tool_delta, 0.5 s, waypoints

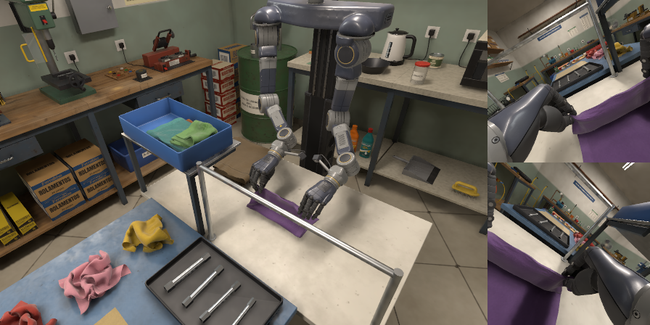R 30 749 855, -30 89 -34, -59 -45 -67, 0, tips 12 41 124, 22 52 126, 2 51 126, -12 47 121, -28 49 109. L 174 750 725, -45 87 -19, 59 45 67, 0, tips 10 -40 125, 22 -50 126, 1 -53 127, -12 -47 121, -27 -49 109. Base. Camera 845, -3 58 81, 100 5 0

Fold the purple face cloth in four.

R501449510479501500500t509541476i497475488m503486493r500500500l500500500 L497550511521500505500t510458476i496524487m505514492r500500500 B500500500
